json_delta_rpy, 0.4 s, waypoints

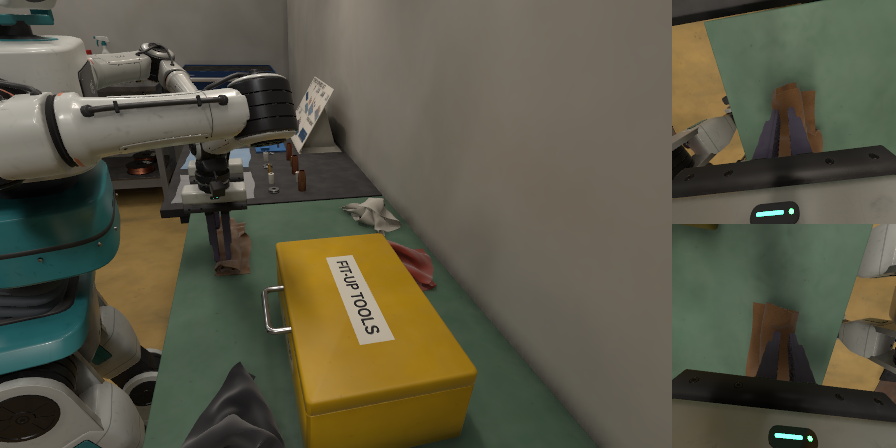R 322 30 29, 0 0 -100, -98 21 0, 14. L 355 191 30, 0 0 -100, 98 -21 0, 14. Base. Camera 215 -765 511, 40 79 -46, 90 -43 3

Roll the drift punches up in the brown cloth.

{"right": {"position": {"x": 8.1, "y": -2.1, "z": -4.0}, "rotation": {"roll": -0.2, "pitch": 0.1, "yaw": -0.1}}, "left": {"position": {"x": 10.4, "y": -2.0, "z": -2.6}, "rotation": {"roll": -0.1, "pitch": 0.1, "yaw": 0.0}}}
